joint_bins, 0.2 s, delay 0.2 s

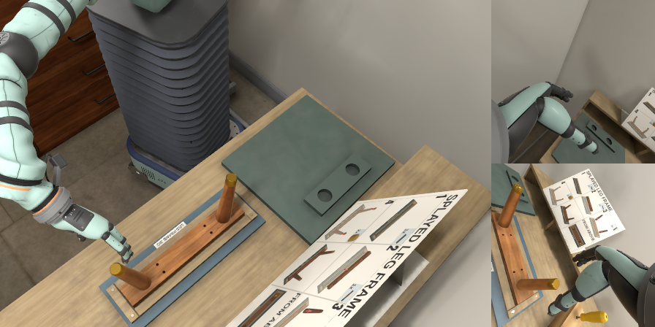R joints 12 89 0 51 132 -73 -32, 412 -720 253, 10 -10 -99, 98 16 8, 81, tips 13 -9 104, 18 87 105, 3 87 106. L joints 116 57 -104 137 51 -80 -140, 458 23 353, 48 -79 -39, -80 -57 18, 81, tips 13 10 103, 18 -89 104, 3 -89 105. Torso joints 304. Camera 769 -854 1012, -25 46 -85, 86 51 2

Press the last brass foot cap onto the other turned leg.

89 119 173 159 113 126 149 255 128 128 128 128 128 128 128 128 128 127 127 128 127 127 128 128 255 128 128 128 128 128 128 128 128 128 129
